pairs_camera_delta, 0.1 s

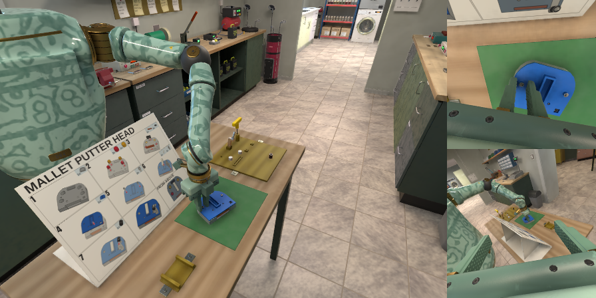R -587 11 340, 87 -3 50, 41 62 -68, 110. L -68 181 793, 2 83 56, 73 -40 56, 18. Base. Camera 622, -1 -83 -56

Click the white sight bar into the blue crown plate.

R: position x=+0 y=+0 z=+0 | L: position x=-1 y=-6 z=-3
